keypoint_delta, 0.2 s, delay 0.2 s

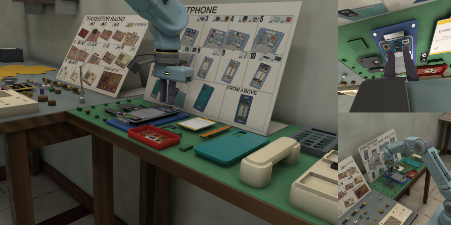R -4 172 732, 0 100 0, 72 0 -70, 17. Camera 222, 1 28 96, 100 -4 0

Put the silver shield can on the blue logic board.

R500509500505500495497500503
